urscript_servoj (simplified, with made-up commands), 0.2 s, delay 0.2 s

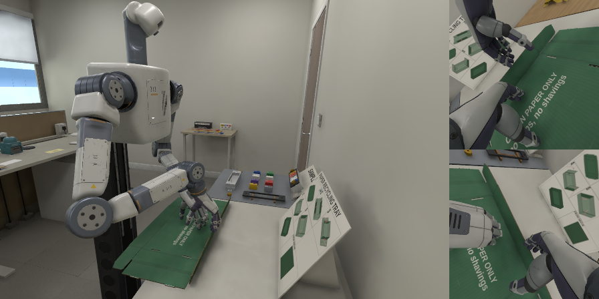R joints 9 30 -52 121 17 -85 30, 320 -81 92, -29 -15 -95, 83 45 -33, 81, tips 15 -1 124, 21 97 126, 4 94 125, -13 95 122, -27 94 107. L joints -21 19 -49 116 -22 -59 33, 245 17 28, -4 1 -100, -92 39 4, 87, tips 15 7 124, 21 -99 126, 3 -92 126, -12 -102 122, -28 -102 104. Torso joints 863. Base. Camera 558 -808 588, -20 94 -26, 98 21 3
right: servoj([0.1519, 0.5229, -0.9117, 2.1165, 0.2921, -1.4881, 0.5298])
right: rq_move(40)
right: set_thumb([0.015, -0.001, 0.124])
right: set_index([0.021, 0.097, 0.126])
right: set_middle([0.004, 0.094, 0.125])
right: set_ring([-0.013, 0.095, 0.122])
right: set_little([-0.027, 0.094, 0.107])
left: servoj([-0.3723, 0.3232, -0.8479, 2.0293, -0.3919, -1.0220, 0.5799])
left: rq_move(23)
left: set_thumb([0.015, 0.007, 0.124])
left: set_index([0.021, -0.099, 0.126])
left: set_middle([0.003, -0.092, 0.126])
left: set_ring([-0.012, -0.102, 0.122])
left: set_little([-0.028, -0.102, 0.104])
set_torso([0.863])
set_base([0.000, 0.000, 0.0000])

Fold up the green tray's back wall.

right: servoj([0.1408, 0.5929, -0.9904, 2.0885, 0.3218, -1.3253, 0.3847])
right: rq_move(0)
right: set_thumb([0.015, -0.010, 0.124])
right: set_index([0.021, 0.104, 0.125])
right: set_middle([0.004, 0.105, 0.125])
right: set_ring([-0.013, 0.104, 0.121])
right: set_little([-0.028, 0.103, 0.103])
left: servoj([-0.2880, 0.4135, -0.9560, 2.1023, -0.1989, -1.0087, 0.3821])
left: rq_move(32)
left: set_thumb([0.015, 0.002, 0.124])
left: set_index([0.021, -0.099, 0.125])
left: set_middle([0.004, -0.096, 0.125])
left: set_ring([-0.012, -0.095, 0.122])
left: set_little([-0.028, -0.096, 0.106])
set_torso([0.865])
